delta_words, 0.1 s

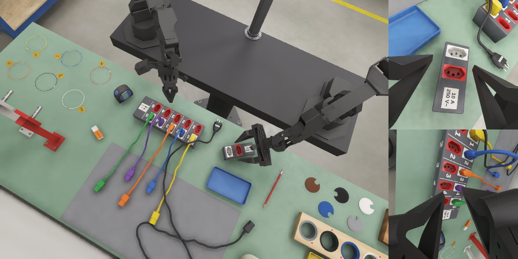R -49 729 378, -2 87 -50, 8 -50 -86, 29. L 219 796 196, -67 74 -7, -12 -1 99, 66. Camera 856, 5 94 33, 100 -6 0

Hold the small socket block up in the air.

R right 50 down 15 near 31 tipaway 4 ccw 16 tipleft 6 L left 1 down 1 tipaway 0
